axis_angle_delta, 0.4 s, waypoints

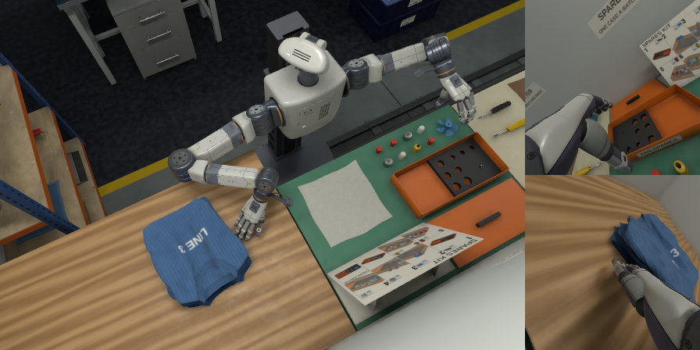R 377 -396 806, -7 11 -99, 42 -90 -13, 28, tips 55 104 74, 26 141 100, 4 153 102, -18 145 97, -39 120 89. L 437 356 1053, 34 2 -94, -94 -5 -34, 96, tips 15 12 123, 21 -105 124, 4 -107 126, -12 -107 122, -27 -101 104. Base. Camera 817 -552 2201, -39 17 -91, 47 88 -4

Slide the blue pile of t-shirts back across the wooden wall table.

right position: -0.4 -2.9 -0.1; rotation: -0.14 -0.01 0.99 0.6; gripper: 2.8; thumb: -0.1 0.0 0.0; index: 0.0 0.3 -0.4; middle: 0.0 0.0 0.1; ring: 0.0 0.0 0.0; little: 0.0 0.0 0.0
left position: 0.0 0.0 0.0; thumb: 0.0 0.0 0.0; index: 0.0 -0.1 0.0; middle: 0.0 0.0 0.0; ring: 0.0 0.0 0.0; little: -0.1 -0.3 -0.2
base: 0.0 0.0 0.0
